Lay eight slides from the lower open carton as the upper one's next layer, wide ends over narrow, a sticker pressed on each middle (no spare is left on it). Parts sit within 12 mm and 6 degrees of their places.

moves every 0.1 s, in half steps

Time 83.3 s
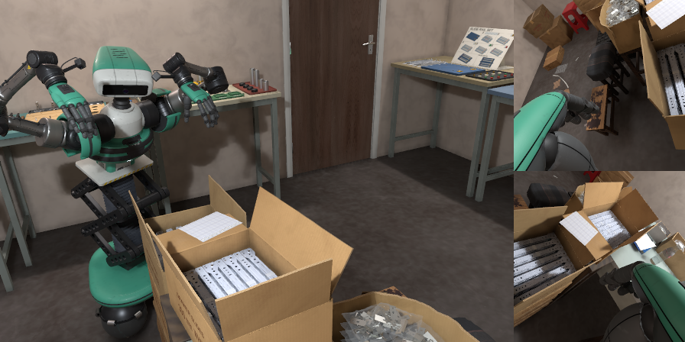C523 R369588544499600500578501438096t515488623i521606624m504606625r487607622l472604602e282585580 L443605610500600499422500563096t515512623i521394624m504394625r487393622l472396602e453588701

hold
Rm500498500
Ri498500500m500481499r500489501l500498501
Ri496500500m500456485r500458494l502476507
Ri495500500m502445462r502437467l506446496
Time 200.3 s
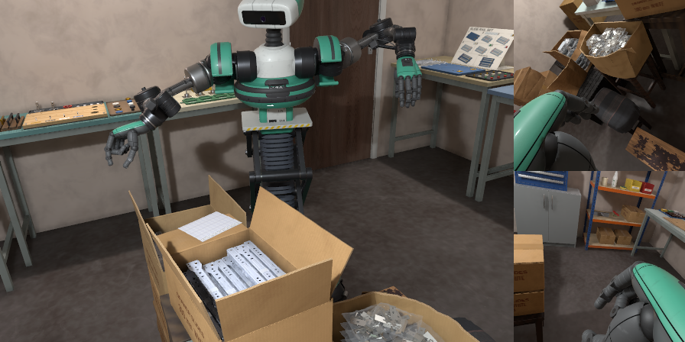C523 R396610532478586454402479507016t515525624i515568625m507543573r490540566l478539559e399590629 L618592601500600500513500599096t515512623i521394624m504394625r487393622l472396602e630550708

R522526498505490498500t500502500i500498500
R545552495511480494500t501507499i501492499m500501499r500500498l501500499
R566576490518470492500t500502500i500498500m500501501r500499500l501500500
R579590491521464491500t500499500i500501500
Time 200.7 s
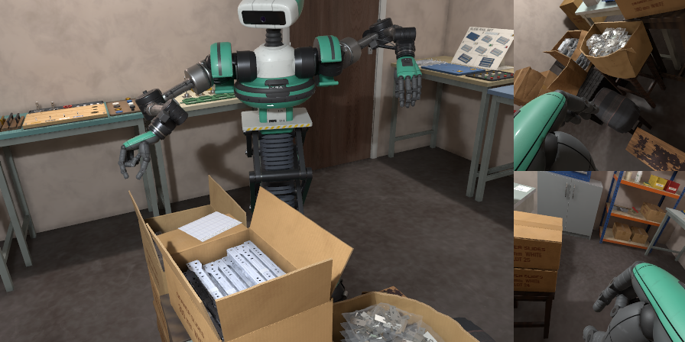C523 R407622531489591460402484489010t515529624i515564625m507544573r490540566l479539559e400593629 L618592600500600500513500599096t515512623i521394624m504394625r487393622l472396602e630550708

R585598491523462492500r500500501l500500501
R584598490523464492500e521526485
R575602489522468494500
R561608488519472497500
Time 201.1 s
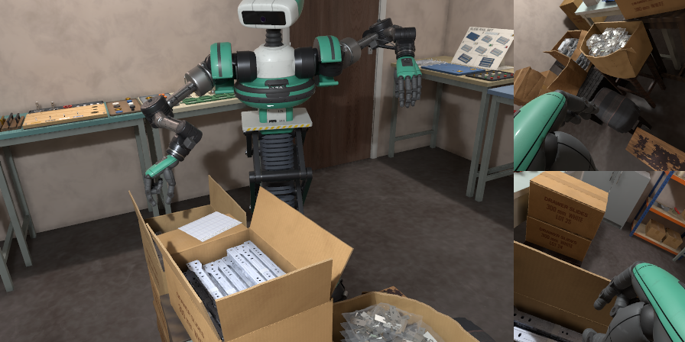C523 R424644529502597475407492463014t515526624i515567625m507544574r490540566l479539560e405599626 L618592601500600500513500599096t515512623i521394624m504394625r487393622l472396602e630550708

R534618490512480498500
R508618490505490498500
R491604494
R487580495e515518500
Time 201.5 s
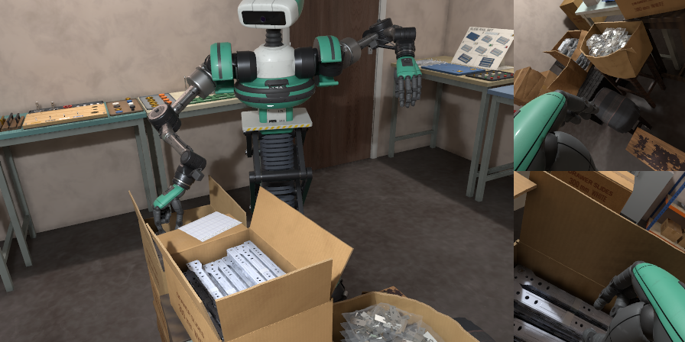C523 R426668527505598479410495456014t515526624i515567625m507544574r490540566l479539560e411607625 L618592600500600500513500599096t515512623i521394624m504394625r487393622l472396602e630550708

R488544497
R494514498
hold
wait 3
R497500501
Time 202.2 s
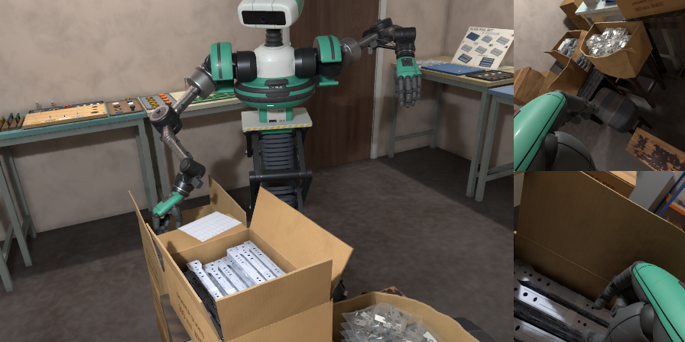C523 R426671527505598479410495457014t515526624i515567625m507544574r490540566l479539560e412608625 L618592600500600500513500599096t515512623i521394624m504394625r487393622l472396602e630550708

hold
hold
hold
R499526493
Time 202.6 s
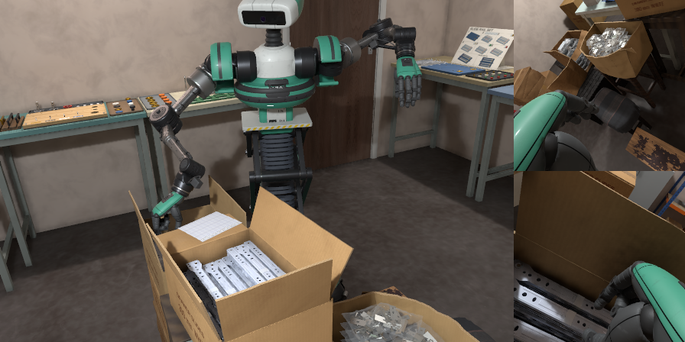C523 R425672527505598478410495457014t515526624i515567625m507544574r490540566l479539560e412608625 L618592601500600500513500599096t515512623i521394624m504394625r487393622l472396602e630550708

R499552487
R500558489
R500544494
R502528501
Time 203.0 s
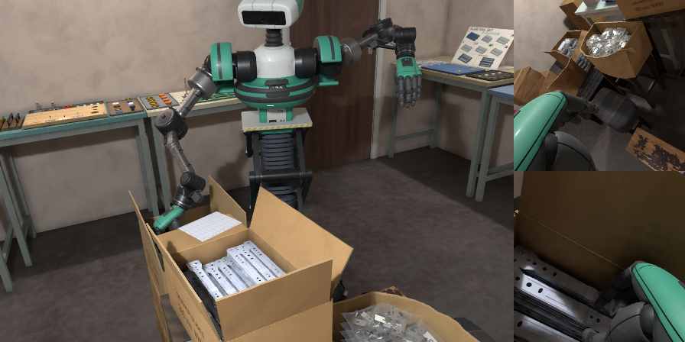C523 R425682525505598479410495457014t515526624i515567625m507544574r490540566l479539560e416612623 L618592600500600500513500599096t515512623i521394624m504394625r487393622l472396602e630550708

R507516503
R510510506
R514512508
R507514503
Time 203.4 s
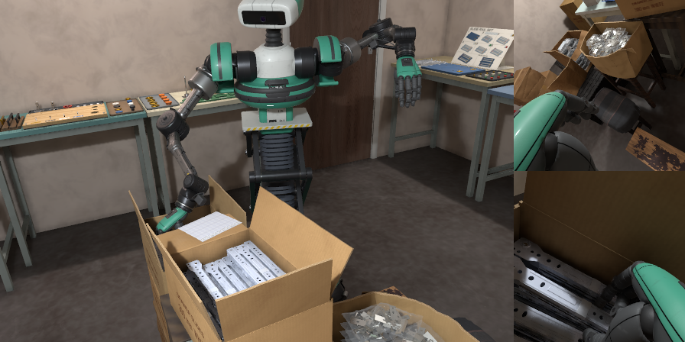C523 R427685526505598478410495457015t515526624i515568625m507544574r490540566l479539560e418613623 L618592601500600500513500599096t515512623i521394624m504394625r487393622l472396602e630550708

R500516500
R500514500
R500506500
Ri499500500
hold
Rt500502500
Rt500504500i500501500
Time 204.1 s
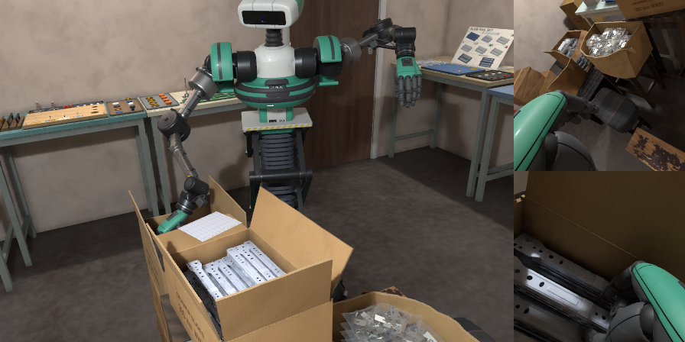C523 R427686525505598478410495457014t515527624i515567625m507544574r490540566l479539560e419614623 L618592601500600500513500599096t515512623i521394624m504394625r487393622l472396602e630550708

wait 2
Rt500503500
Rt500507498i501492498m499499499r500500499l500500499
Rt502522492i504476492m500500497r500500497l500500498
Rt504535484i507463483l501500497
Rt505538481i507462481m500500497r500500497l501501497
Rt505538481m500500497r500500497
